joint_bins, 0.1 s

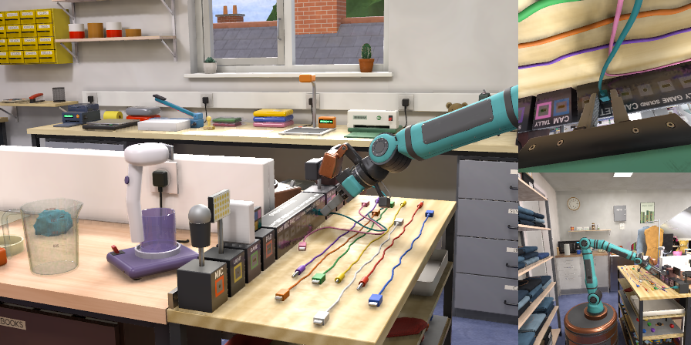R joints -4 -11 123 27 25 -36, 669 90 49, 68 25 -70, -34 94 0, 22. Base. Camera -344 1385 471, 68 -70 -19, -72 -69 -3

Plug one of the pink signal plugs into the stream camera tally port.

128 127 127 126 130 130 67 128 128 128
